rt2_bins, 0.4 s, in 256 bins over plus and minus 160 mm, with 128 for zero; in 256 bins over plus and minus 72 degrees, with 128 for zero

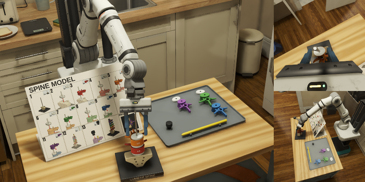R 731 -6 1008, 47 -20 -86, -41 -91 -1, 52. Base. Camera 1769 -372 1893, -79 29 -54, 38 92 -6

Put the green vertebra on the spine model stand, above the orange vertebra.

0 89 153 165 133 127 123 106 128 128 128
